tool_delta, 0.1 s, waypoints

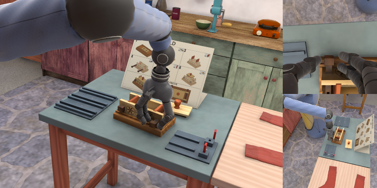R 83 580 922, -4 100 4, -84 -5 55, 39, tips 0 -32 177, 15 31 179, -15 30 178. Base. Camera 652, 3 45 89, 100 -7 0

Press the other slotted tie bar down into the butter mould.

R533499498499500500499t500500500i500501500m500500500 B500500500
